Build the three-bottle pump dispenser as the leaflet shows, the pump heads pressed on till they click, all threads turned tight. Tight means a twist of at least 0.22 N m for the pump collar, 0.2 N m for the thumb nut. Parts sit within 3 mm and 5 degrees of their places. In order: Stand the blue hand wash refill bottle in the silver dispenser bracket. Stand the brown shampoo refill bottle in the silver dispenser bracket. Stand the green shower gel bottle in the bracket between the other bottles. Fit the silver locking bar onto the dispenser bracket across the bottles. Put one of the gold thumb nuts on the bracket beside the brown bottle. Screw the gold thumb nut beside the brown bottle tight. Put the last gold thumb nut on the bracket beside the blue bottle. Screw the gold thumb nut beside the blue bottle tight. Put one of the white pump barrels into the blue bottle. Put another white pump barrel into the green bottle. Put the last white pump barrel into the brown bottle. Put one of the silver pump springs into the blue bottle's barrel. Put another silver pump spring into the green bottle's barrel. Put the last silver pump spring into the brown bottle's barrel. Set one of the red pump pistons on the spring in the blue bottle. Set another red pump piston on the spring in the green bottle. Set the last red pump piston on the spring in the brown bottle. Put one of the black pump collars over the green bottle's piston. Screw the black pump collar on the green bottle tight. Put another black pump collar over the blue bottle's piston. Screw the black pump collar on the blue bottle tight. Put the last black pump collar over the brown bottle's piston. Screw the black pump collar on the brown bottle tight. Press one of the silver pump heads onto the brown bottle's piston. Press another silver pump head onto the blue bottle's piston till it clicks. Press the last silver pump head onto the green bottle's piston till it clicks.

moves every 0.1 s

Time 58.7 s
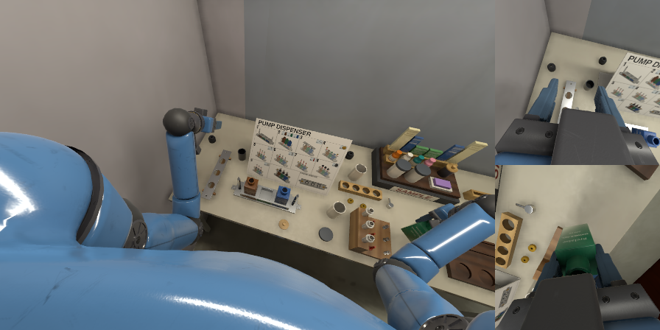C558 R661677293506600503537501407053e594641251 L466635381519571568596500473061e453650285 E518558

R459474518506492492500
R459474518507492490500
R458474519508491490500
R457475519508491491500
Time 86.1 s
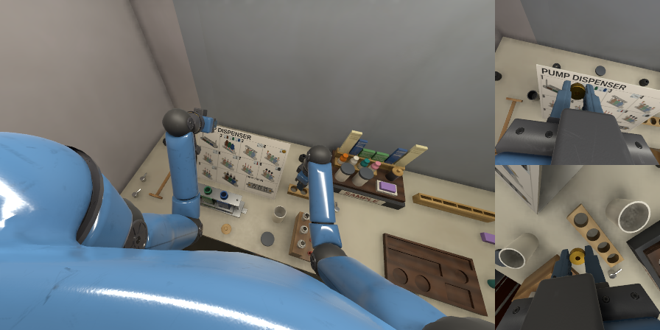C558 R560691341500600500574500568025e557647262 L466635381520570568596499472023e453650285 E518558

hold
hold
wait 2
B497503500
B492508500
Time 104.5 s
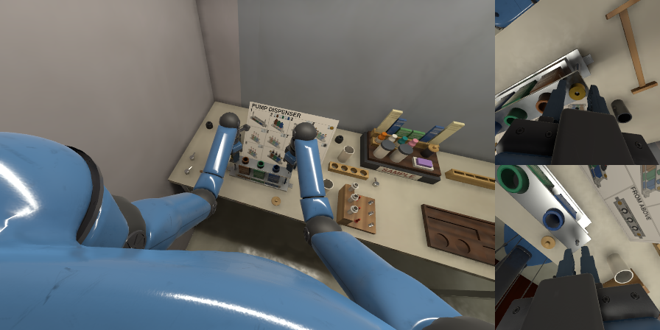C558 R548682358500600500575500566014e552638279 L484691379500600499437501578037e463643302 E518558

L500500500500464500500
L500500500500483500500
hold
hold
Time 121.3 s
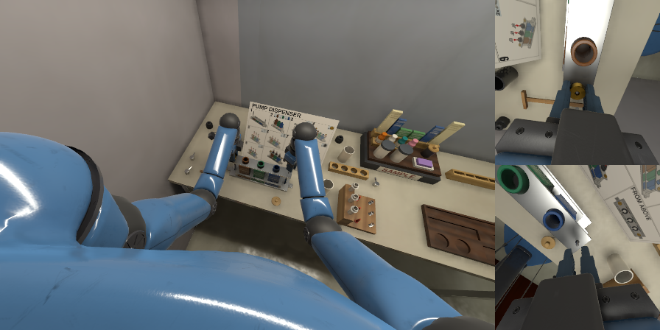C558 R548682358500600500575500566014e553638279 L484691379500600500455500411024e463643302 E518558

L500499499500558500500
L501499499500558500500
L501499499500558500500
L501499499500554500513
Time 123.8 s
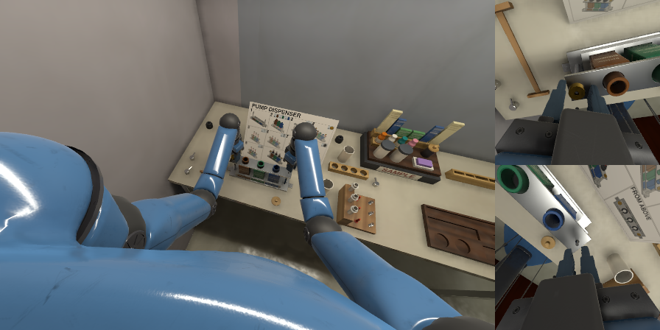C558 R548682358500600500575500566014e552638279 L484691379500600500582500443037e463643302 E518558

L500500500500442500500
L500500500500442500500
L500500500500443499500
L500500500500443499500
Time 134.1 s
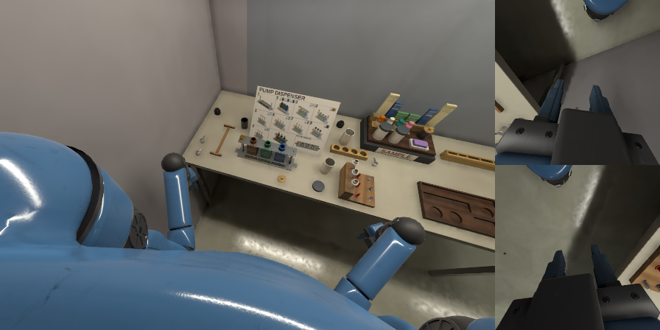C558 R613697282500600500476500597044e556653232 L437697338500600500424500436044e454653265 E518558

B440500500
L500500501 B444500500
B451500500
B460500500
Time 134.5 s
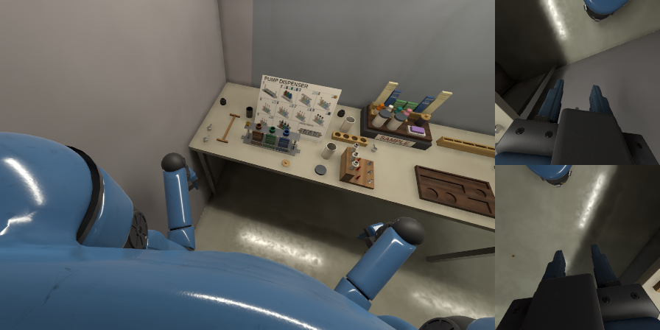C558 R613697282500600500476500597044e556653232 L437697338500600500424500436044e454653264 E518558

B471500500
L501501503499500500500 B482500500
hold
hold
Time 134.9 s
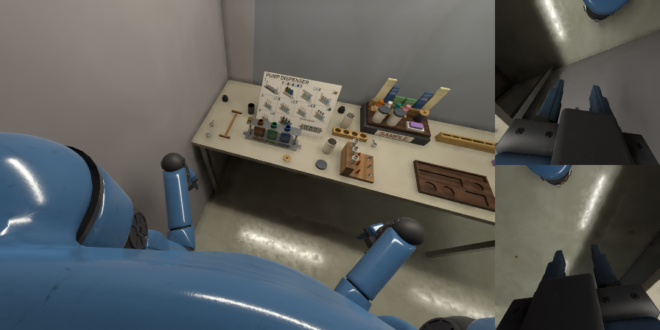C558 R613697282500600500476500597044e555653229 L437697338500600500424500436044e453653262 E518558

hold
hold
hold
hold
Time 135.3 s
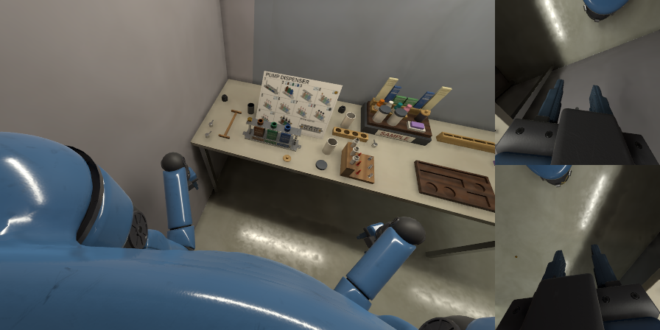C558 R613697281500600500476500597044e555653228 L437697338500600500424500436044e453653261 E518558

hold
hold
hold
hold
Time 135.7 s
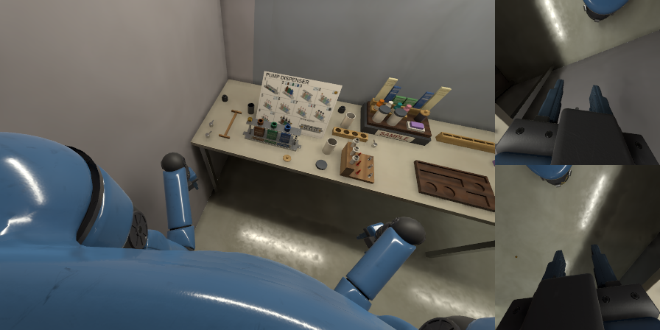C558 R613697281500600500476500597044e555653228 L437697338500600500424500436044e453653261 E518558

R489507505498497503500 L512507497496503499500
R476515509495494506500 L525515494493506498500
R467520514493491508500 L535520493490509497500
R463523519493490510500 L541523494488510496500
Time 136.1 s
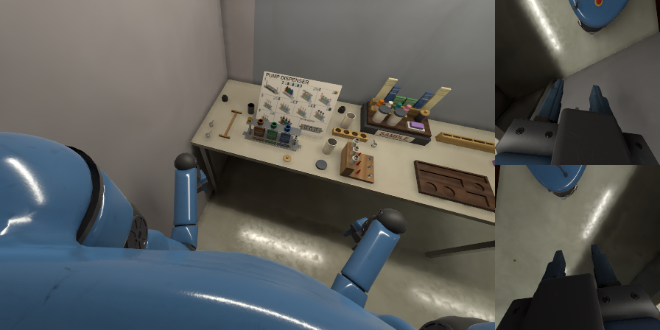C558 R602704287491599491465505594044e556653230 L449704336503599487417495444044e453653263 E518558

R461525521493490512500 L544525495487510495500
R461525521493489512500 L544526495487511495500
R460525521493489512500 L544525494488511494500
R460525520494490513500 L544524493488510493500
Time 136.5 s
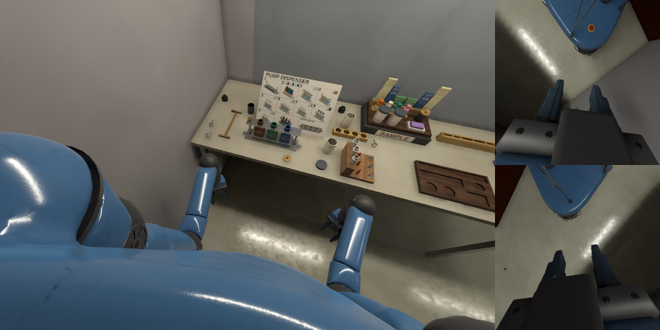C558 R584716295476594477449508586044e560653237 L468716333506594468409492460044e454653271 E518558

R460524520494491513500 L544524494488510492500
R461523521495491513500 L544524495488509492500
R463522521496491513500 L542523495489509492500
R467520518496492512500 L538520496490508493500
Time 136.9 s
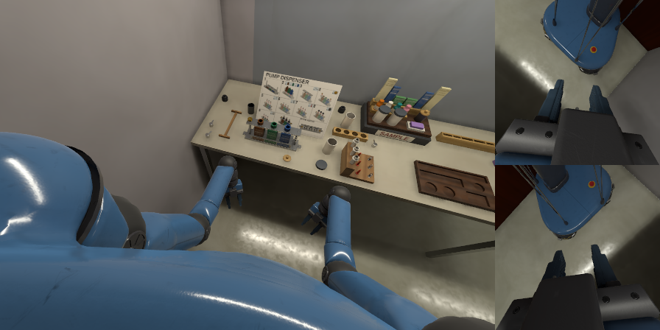C558 R567726304463586465437504577044e564650251 L487726330510586450403496475044e459650285 E518558

R475515514497494510500 L529515497492505494500
R483510510499497507500 L519509498495503495500
R492504505500499503500 L509504498498502497500
R498500500
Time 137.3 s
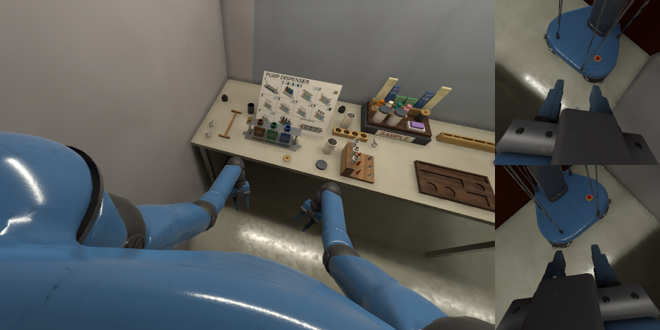C558 R561730307457582461433501574044e565646262 L494730329512582443402500479044e463646294 E518558

hold
R500500500
hold
L500500501
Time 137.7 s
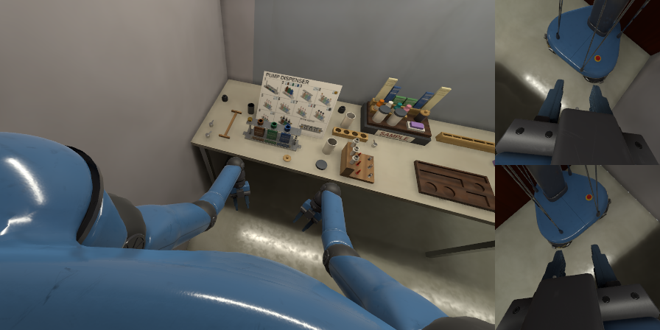C558 R561730308457582461433500574044e565646262 L494730329512582444402500479044e464646294 E518558

R500500500
R500501499 L500501500
R500504499e500505499 L500504500e500505500
R500508500e500509499 L500508500e500509500
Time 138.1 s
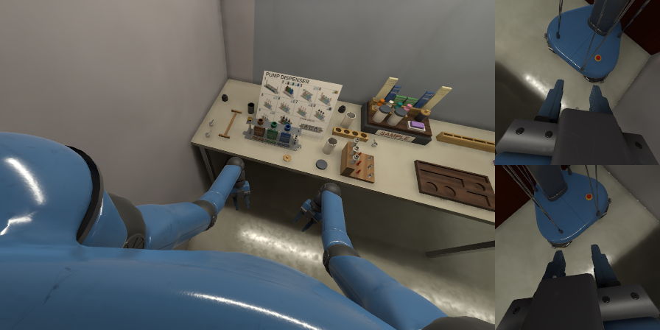C558 R561730308457582461433500574044e565646262 L494730329512582444402500479044e464646295 E518558

R500511500e500512499 L500511499e500512499
R500514500e500514500 L500514500e500515499
R500517500e500518500 L500517500e500518500
R500519500e500520500 L500519500e500520500
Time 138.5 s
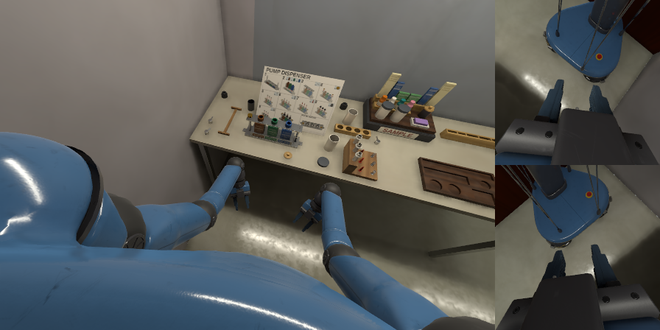C558 R561730307457582461433500574044e565645262 L494730329512582444402500479044e464645294 E518558

R500522500e500520501 L500522500e500520501
R500525500e501519503 L500525500e501519503
R500523500e501519502 L500523500e501519502
R500521500e500520501 L500521500e500519501
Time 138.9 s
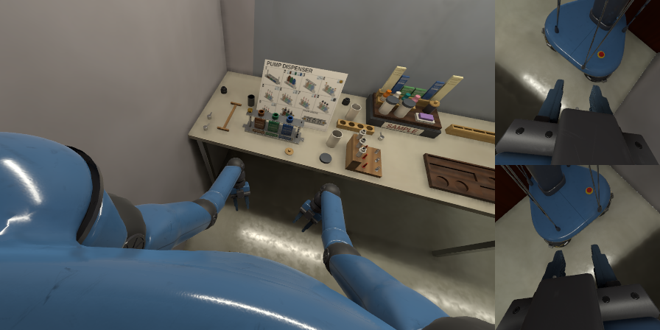C558 R561732307457582461433500574044e565645263 L494732329512582444402500479044e464645295 E518558

R500520500e500520500 L500520500e500520500
R500519500e500521499 L500519500e500520500
R500519500e500521499 L500519500e500520500
R500520500e500520500 L500520500e500520500
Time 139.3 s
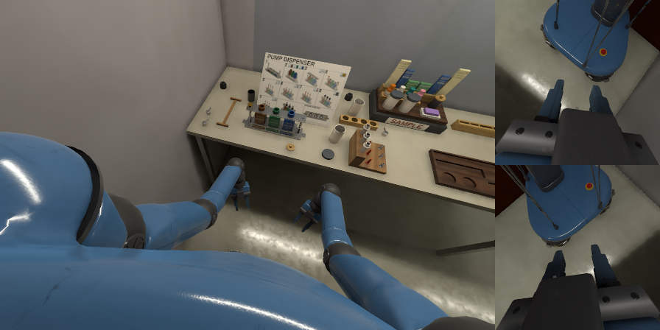C558 R561732307457582461433500574044e565646263 L494732329512582444402500479044e464646296 E518558

R500521500e500520501 L500521500e500520500
R500519500e500521500 L500519500e500521500
R500520500e500521500 L500520500e500520500
R500520500e500520500 L500520500e500520500
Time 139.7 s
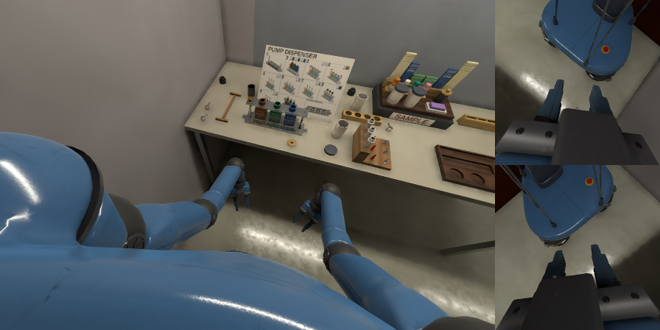C558 R561732307457582461433500574044e566645263 L494732329512582444402500479044e464645296 E518558

R500519500e500520499 L500519500e500520499
R500518500e500520499 L500518500e500520499
R500519500e500520499 L500519500e500520499
R500521500e500520500 L500521500e500520500
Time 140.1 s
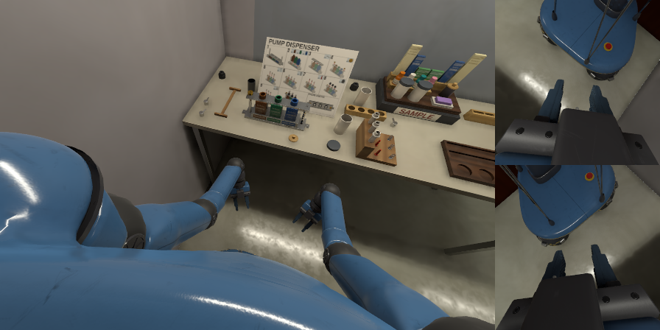C558 R561732308457582461433500574044e565645263 L494732329512582444402500479044e464645295 E518558

R500520500e500521500 L500520500e500521500
R500521500e500520500 L500521500e500520500
R500521500e500520500 L500521500e500520500
R500519500e500521499 L500519500e500521499
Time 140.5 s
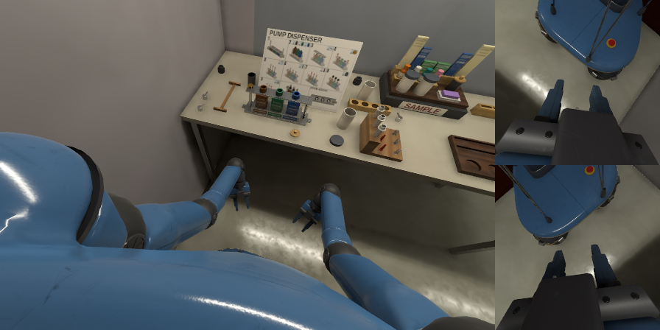C558 R561732308457582461433500574044e566645263 L494732329512582444402500479044e464645296 E518558

R500518500e500521498 L500518500e500521499
R500521499e500520500 L500521499e500520500
R500521500e500520500 L500521500e500520500
R500520500e500521500 L500520500e500521500
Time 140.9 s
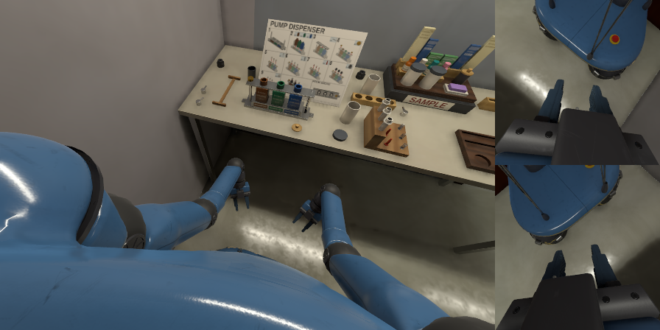C558 R561732308457582461433500574044e566645263 L494732329512582444402500479044e464645296 E518558

R500519500e500521499 L500519500e500521499
R500520500e500520500 L500520500e500520500
R500521500e500520501 L500521500e500520501
R500521500e500520500 L500521500e500520500
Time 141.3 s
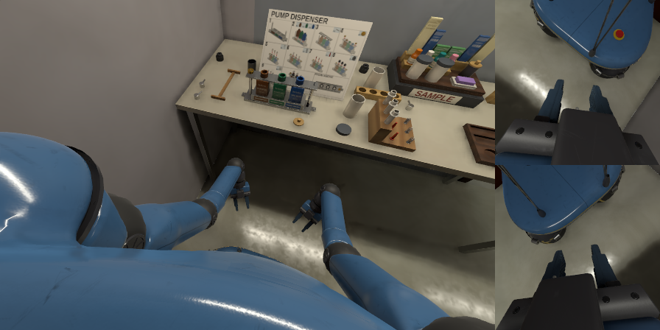C558 R561732307457582461433500574044e566645263 L494732329512582444402500479044e464645296 E518558

R500520500e500521499 L500520500e500521500
R500519500e500521499 L500519500e500521499
R500520500e500521500 L500519500e500521499
R500520500e500521500 L500520500e500521500
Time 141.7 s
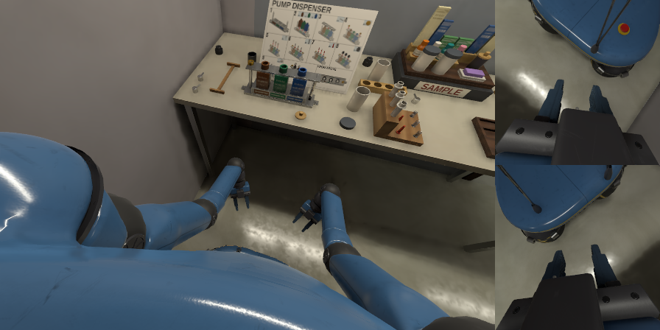C558 R561732308457582461433500574044e566645263 L494731329512582444402500479044e464645295 E518558

R500521500e500521500 L499521500e500521500
R500521500e500521500 L500521500e500521500
R500520500e500521500 L500521500e500521500
R500520500e500521499 L500521500e500521500
